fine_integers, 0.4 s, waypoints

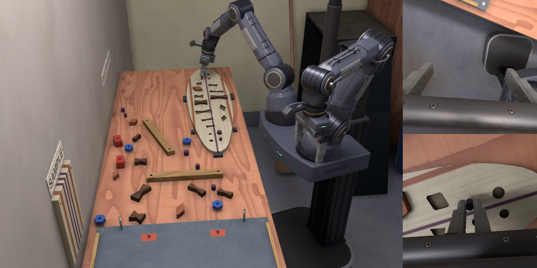R 252 -687 52, 21 -12 -97, -48 -88 0, 11. L 299 433 309, 0 0 -100, 0 -100 0, 110. Base. Camera 945 1377 1080, -26 -80 -54, -95 33 -2
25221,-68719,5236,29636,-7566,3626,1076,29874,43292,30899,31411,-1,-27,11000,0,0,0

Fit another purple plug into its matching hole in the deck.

25268,-68790,3807,29637,-7567,3620,0,29862,43281,30905,31409,-1,-32,11000,-5,9,1
